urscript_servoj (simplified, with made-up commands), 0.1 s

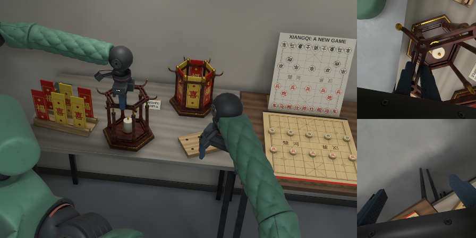R joints 150 79 -121 127 -65 106 -131, 498 -434 300, 0 0 -100, 0 100 0, 110. L joints 116 36 -101 114 111 -86 8, 658 51 215, 1 -1 -100, 92 39 0, 15. Torso joints 462. Base. Camera -432 -790 1256, 68 37 -63, 51 -86 4
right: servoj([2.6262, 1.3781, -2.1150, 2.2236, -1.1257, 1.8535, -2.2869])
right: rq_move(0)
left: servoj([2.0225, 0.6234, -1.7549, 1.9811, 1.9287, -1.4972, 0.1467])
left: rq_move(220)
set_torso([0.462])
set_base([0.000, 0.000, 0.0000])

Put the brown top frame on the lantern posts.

left: servoj([2.0176, 0.6230, -1.7569, 1.9857, 1.9218, -1.4929, 0.1509])
left: rq_move(238)
